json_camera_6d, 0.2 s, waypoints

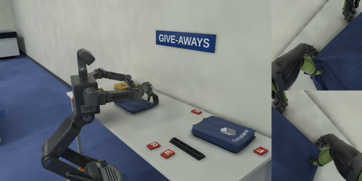R 143 127 2033, -4 96 27, 70 -17 69, 57, tips 15 11 124, 21 83 125, 4 83 125, -13 83 122, -28 85 109. L 12 72 2198, -6 96 29, -90 7 -42, 56, tips 15 -11 124, 21 -82 125, 4 -83 125, -13 -83 122, -28 -85 109. Base. Camera 828, -3 -94 -34
{"right": {"position": [0.143, 0.127, 2.033], "rotation": [-0.712, -0.218, 0.667, 0.701, -0.167, 0.694], "gripper": 0.057, "thumb": [0.015, 0.011, 0.124], "index": [0.021, 0.083, 0.125], "middle": [0.004, 0.083, 0.125], "ring": [-0.013, 0.083, 0.122], "little": [-0.028, 0.085, 0.109]}, "left": {"position": [0.012, 0.072, 2.198], "rotation": [0.423, 0.285, -0.860, -0.904, 0.070, -0.422], "gripper": 0.056, "thumb": [0.015, -0.011, 0.124], "index": [0.021, -0.082, 0.125], "middle": [0.004, -0.083, 0.125], "ring": [-0.013, -0.083, 0.122], "little": [-0.028, -0.085, 0.109]}, "base": [0.000, 0.000, 0.000]}

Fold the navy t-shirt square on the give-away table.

{"right": {"position": [0.143, 0.129, 2.034], "rotation": [-0.712, -0.218, 0.668, 0.702, -0.167, 0.693], "gripper": 0.055, "thumb": [0.015, 0.012, 0.124], "index": [0.021, 0.082, 0.125], "middle": [0.004, 0.083, 0.125], "ring": [-0.013, 0.083, 0.122], "little": [-0.028, 0.085, 0.109]}, "left": {"position": [0.012, 0.074, 2.200], "rotation": [0.424, 0.286, -0.860, -0.904, 0.071, -0.422], "gripper": 0.055, "thumb": [0.015, -0.012, 0.123], "index": [0.021, -0.082, 0.125], "middle": [0.004, -0.083, 0.125], "ring": [-0.013, -0.084, 0.122], "little": [-0.028, -0.085, 0.109]}, "base": [0.000, 0.000, 0.000]}
